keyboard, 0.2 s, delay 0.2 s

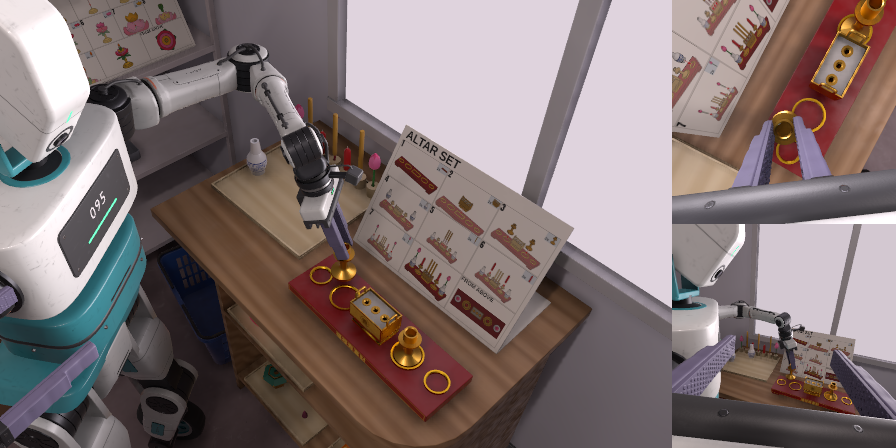R -338 609 422, 53 7 84, 84 4 -54, 128. L 20 946 849, 30 95 -6, -22 0 -98, 26. Camera 1089, 0 72 70, 100 0 0

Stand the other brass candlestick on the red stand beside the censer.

L> d1 f5 s11 e2 x6
